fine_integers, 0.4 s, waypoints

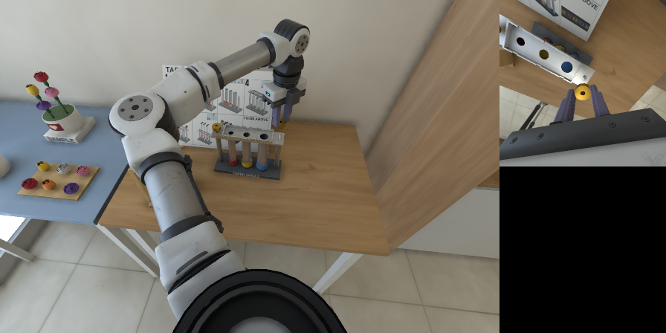R 798 -29 1024, 0 -1 -100, 64 -77 0, 29. Base. Head 6 50. Camera 247 8 1459, 64 7 -77, 10 -99 0
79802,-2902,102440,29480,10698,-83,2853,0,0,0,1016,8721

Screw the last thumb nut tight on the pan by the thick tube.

80141,-3038,101231,29334,11122,-85,2260,1,0,0,1014,8720
